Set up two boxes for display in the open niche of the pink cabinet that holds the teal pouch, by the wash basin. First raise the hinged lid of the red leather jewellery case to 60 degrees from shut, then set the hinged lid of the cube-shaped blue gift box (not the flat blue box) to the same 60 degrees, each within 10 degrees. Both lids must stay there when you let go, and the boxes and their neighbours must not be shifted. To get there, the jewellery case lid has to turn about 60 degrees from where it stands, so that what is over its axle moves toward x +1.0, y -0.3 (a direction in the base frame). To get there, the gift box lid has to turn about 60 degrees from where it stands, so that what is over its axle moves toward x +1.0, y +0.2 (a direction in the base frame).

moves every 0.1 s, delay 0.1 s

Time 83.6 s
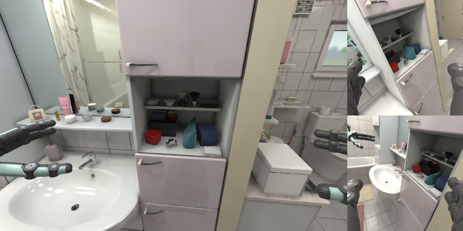C524 R577551315424524561561493579152t500408677i515590678m485590678e562530216 L414560339569519570566524429152t500592677i515409678m485409678e429531230

hold
Lt500490504i500505502m500505502
Lt500461512i500524509m500524509
Lt500421510i500551513m500551513
Lt500392491i500565509m500565509
Lt500396469i500558503m500558503
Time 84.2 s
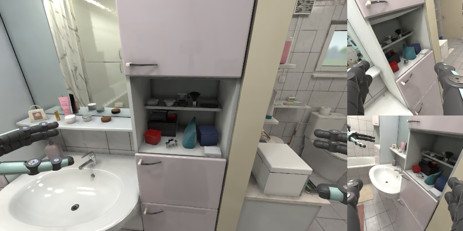C524 R577551315424524561561493579152t500408677i515590678m485590678e562530216 L414560339569519570566524429075t500538690i515441689m485441689e429531230

Lt500432469
Lt500467478i500518498m500518498
Lt500475483i500517498m500517498
Lt500479485i500515498m500515498
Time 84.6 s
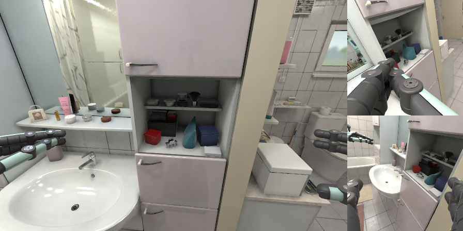C524 R577551315424524561561493579152t500408677i515590678m485590678e562530216 L414560339569519570566524429000t500475675i515470692m485470692e429531230

R499501501t500504500i500497500m500497500 Lt500478483i500515499m500515499
R496502503500500499500t500507500i500493500m500493500 Lt500480485i500514498m500514498
R491504507500500497500t500510500i500490500m500490500 Lt500477482
R486506511501500496500t500510500i500490500m500490500 Lt500478482i500513499m500513499
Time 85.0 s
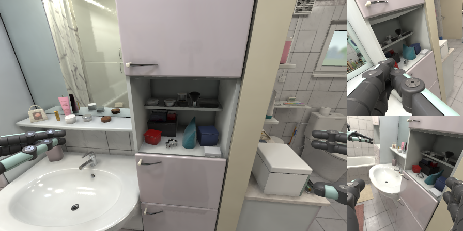C524 R575552316424525561561492579145t500415677i515583679m485583679e561530216 L414560339569519570566524429000t500476675i515471691m485471691e429531230

R480509515501500495500t500509500i500490500m500490500 L500501501t500477481i500514499m500514499
R474511519501500493500t500507500i500490500m500490500 L502502503t500478481i500514499m500514499
R468513523502500491500t500506499i500490499m500490499 L505505507499499500500t500477480i500508499m500508499
R464516527502501490500t500506499i500490499m500490499e477499505 L507508510499497500500t500477480i500509499m500509499
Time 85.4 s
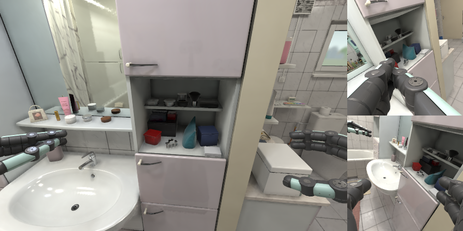C524 R565557324427531561559484579122t500426677i515570678m485570678e555530217 L415561341568519570566524429000t500477675i515470692m485470692e429530230

R461518529502501489500t500506500i500489500m500489500e475499507 L510511515499496500500t500477479i500507499m500507499
R460518530502501489500t500507500i500495500m500495500e475499508 L513514519498496500500t500479481i500505500m500505500
R460518531502500489500t500508500i500494500m500494500e477500508 L516517522497495500500t500479480i500506500m500506500
R460519531502501489500t500509500i500496500m500496500e477501509 L518519524497494500500t500479480
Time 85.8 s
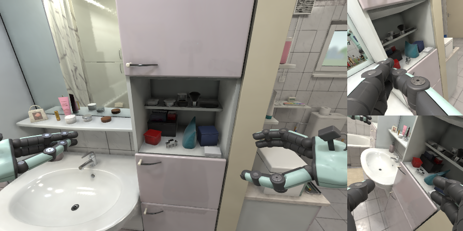C524 R548565337432540562556473579105t500434677i515561678m485561678e546530220 L421567349564521574570522433000t500475672i515467692m485467692e432530232

R460519530502501489500t500500501e476501509 L519519525498494500500t500481482
R459518530503501489500t500510501i500488500m500488500e475501511 L518519526498494500500t500479481
R459518530503500489500t500499500i500499500m500499500e473502513 L518520526497494501500t500482484
R459518530502500489500t500503499 L518520526497493501500t500479481
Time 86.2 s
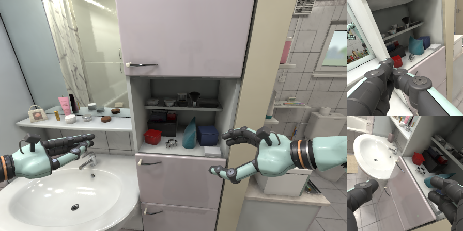C524 R531573349440549563551462577089t500441678i515553678m485553678e536530225 L428575360558524578576520438000t500476673i515468692m485468692e434529235

R460518530502501489500 L519520526497493500500t500480483
R459518530503501489500e466506518 L519520526497494500500t500479482
R458518531503500488500t500501500e466507519 L518520526498494500500t500481483
R459519531502500488500e480504518 L518520526498493500500t500480482
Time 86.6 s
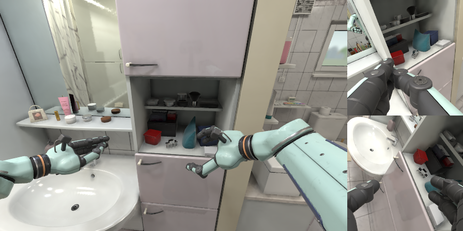C524 R514581362448556565543452576094t500441677i515557678m485557678e524532233 L436584371551527582581518444000t500477673i515469692m485469692e433528240

R460519531502501489500e493501516 L519519526497493501500t500481482
R460517530503501489500e494501518 L520518526497494501500t500481482
R460517531503500490500e488503523 L519519526498494500500t500481483
R462517534502500490500e479508528 L518520527498494500500t500480482
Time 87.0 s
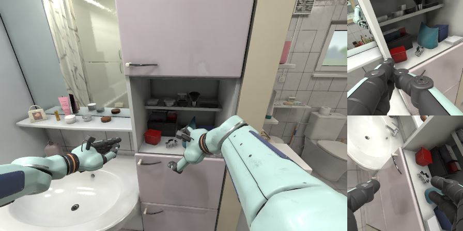C524 R497589375458562566535444575094t500441677i515557678m485557678e519533242 L443592382543530585586516451000t500477672i515470692m485470692e428528247

R469516536501500493500e474511534 L518519525497494500500t500481484i500507499m500507499
R476514537499500498500e473515538 L517517523498494500500
R482513535498500501500e477515539 L515516521498495501500t500480483e488502524
R487511530498500502500 L513514518498496501500i500508499m500508499
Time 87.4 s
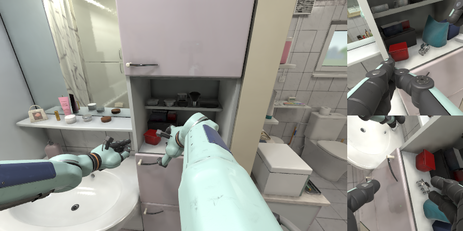C524 R486595390462565565532443576094t500441677i515557678m485557678e508539257 L451600392536534587589514457000t500479673i515470692m485470692e422528257

R490508525498500502500 L511510515499496500500t500480483
R492507522 L510509512499497500500
R493505517499500501500 L507507510499498500500t500479482
R495503511 L504505507499498500500t500480482i500509499m500509499
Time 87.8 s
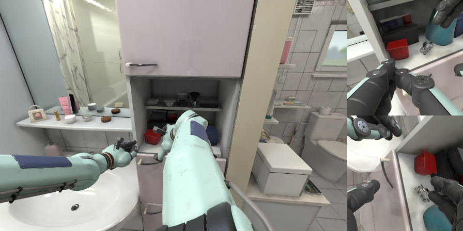C524 R482599400461567564533446577094t500441677i515557678m485557678e505543267 L454604398533535588591514461000t500479673i515471692m485471692e416530265

R498501506 L503503504i500507500m500507500
R499501504 L503502502t500479481
R498502505 L502502503t500480483
R498502505499500500500 L502501503500499500500t500481483i500503500m500503500e498501504
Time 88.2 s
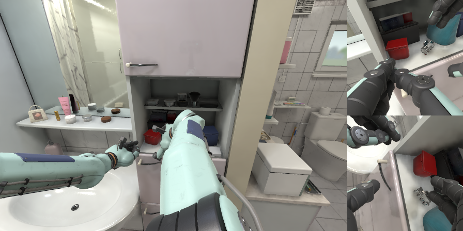C524 R481600402461566564533446577094t500441677i515557678m485557678e504544270 L455605400531536588591514462000t500478672i515472692m485472692e413531267

R498501504 L501498502t500480482i500507499m500507499e505499501
R499501504 L501497502501499500500t500481484i500507499m500507499e512497500
R499501505 L502498503501499500500i500507499m500506499e515496501
R498501506500500501500 L502502504500499500500t500481483i500509499m500509499e516496504
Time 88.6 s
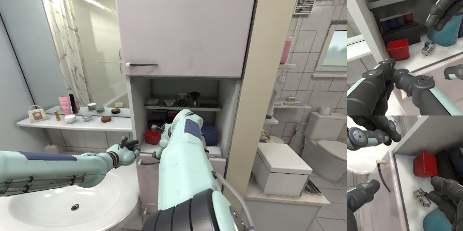C524 R481600404461567563534447578094t500441677i515557678m485557678e504545272 L456605401530535589592514463000t500477671i515471691m485471691e417530268

R498502505 L503505504499500500500t500482484i500510499m500511499e515497506
R498502506 L505507504499499500500
R496503510499500500500 L506508507499499500500m500509499
R495505514498500500500 L507508509498498500500t500483485i500509499m500507499e531496512
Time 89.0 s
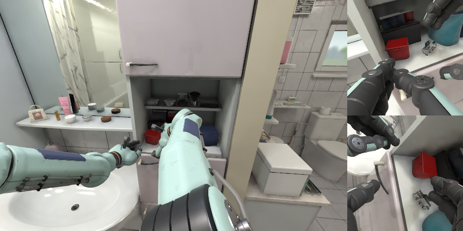C524 R479601407460567562534447578094t500441677i515557678m485557678e503546276 L458607403529536589592514464000t500477671i515471692m485471692e425529271

R496505512 L505506508e528497509
R498502507 L504504504t500482485m500509499e519498506
R499500501500499501500 Lt500483486m500510499e508500503
R499500500 Li500509498
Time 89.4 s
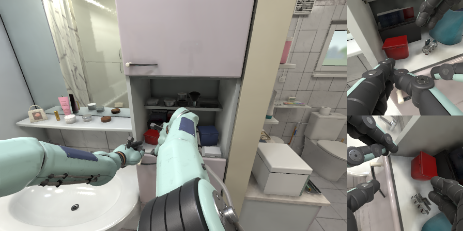C524 R478602411460568561534449579094t500441677i515557678m485557678e502548280 L459609405528538588593513465000t500477671i515471692m485471691e434528274

Lt500482485
Lt500483486i500510498m500509499
R500500502 Li500510499
R499502508 Lt500483486i500511499m500509499
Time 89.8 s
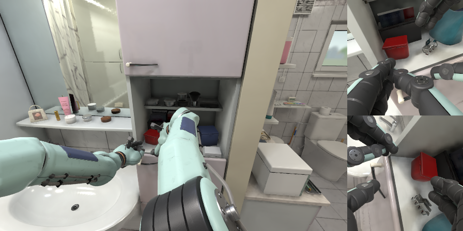C524 R478602411459568561534449579094t500441677i515557678m485557678e503548280 L459609405528538588593513465000t500476671i515472691m485471692e434528274

R498504518 Lt500484487
R496506530 Lt500483486i500511499
R496508539499500501500 Lt500483485
R495509542498499501500 L501501502501500500500t500484486i500511499
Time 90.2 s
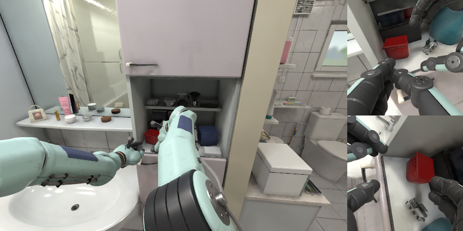C524 R476605422459568560534450580094t500441677i515557678m485557678e502555292 L459609405528538588593513465000t500476672i515471691m485471692e434528274

R495510541498499501500 L501502504t500483485i500510499
R495511538498500502500 L502504508503500501500i500509499
R494512532498500502500 L502506510504501501500t500482484i500509499
R495512525497500503500 L503508512505501502500t500483485e528504521
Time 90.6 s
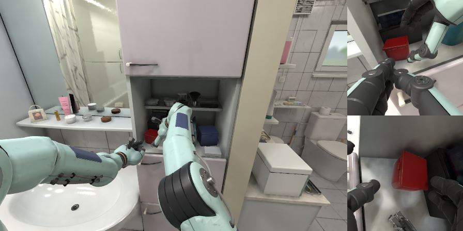C524 R474610438458571557534454582094t500441677i515557678m485557678e506568310 L460611408528535590593515465000t500476671i515471692m485471692e440529278

R496511518497500503500t500502500i500497500m500497500 L502508513505501502500t500482484e536506523
R497508510498500502500t500506500i500494500m500494500 L503508513505501501500t500483486e540508524
R498505505499500501500t500509500i500491500m500491500 L503508513505501501500t500483485e537511524
Rt500510500i500489500m500489500 L503508513505501502500t500483486e532512524
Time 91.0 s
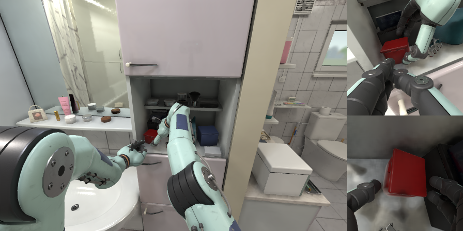C524 R472614443456572554535458584084t500446677i515552678m485552678e509574317 L461615414529529591592520465000t500476671i515471692m485471692e455532288

Rt500511500i500488500m500488500 L503507514505501502500e531514523
R500500500t500501500i500499500m500499500 L504507514504501501500e530515522
Rt500512498i500494499m500491499 L504507513503501500500t500483487e525515521
Rt500524495i500487497m500482497 L503506513503500499500t500483486e525516519
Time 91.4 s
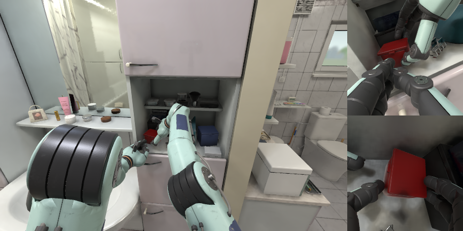C524 R472614443456572554535458584074t500450677i515545678m485549678e509575317 L462617420530524592591523465000t500476672i515471692m485470692e466538298

Rt500530493i500480496m500475496 L503507513t500482485e525517517
L504505511502500500500t500484486
R500500500t500531493i500477496m500472495 L504504509502500500500t500483485
R498502500 L502503506t500482484e510508507
